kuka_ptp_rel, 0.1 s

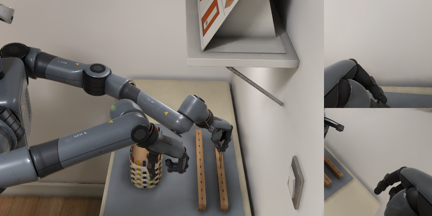R joints 121 113 -110 106 -82 62 -166, 517 -372 305, 0 0 -100, 100 0 0, 45, tips 17 5 123, 27 88 125, 6 44 74, -13 40 67. L joints 87 0 -79 33 50 -71 86, 758 -66 124, 6 -3 -100, -89 -45 -4, 0, tips 16 -39 123, 24 -50 124, 6 -44 72, -13 -40 65. Torso joints 585. Base. Camera 332 -1339 1134, 14 83 -54, 99 -17 0

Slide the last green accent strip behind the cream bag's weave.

R: PTP_REL {A1 0.03, A2 0.03, A3 0.03, A4 0.05, A5 -0.03, A6 0.04, A7 0.04}
R: GRIP(44.7)
L: PTP_REL {A1 0.84, A2 1.27, A3 1.15, A4 1.85, A5 -0.07, A6 -1.57, A7 -0.30}
L: SET_thumb({thumb_x 0.4, thumb_y -1.0, thumb_z 0.2})
L: SET_index({index_x -0.2, index_y 1.0, index_z 0.5})
L: SET_middle({middle_x 0.0, middle_y 0.0, middle_z -0.9})
L: SET_ring({ring_x 0.0, ring_y 0.0, ring_z -1.0})
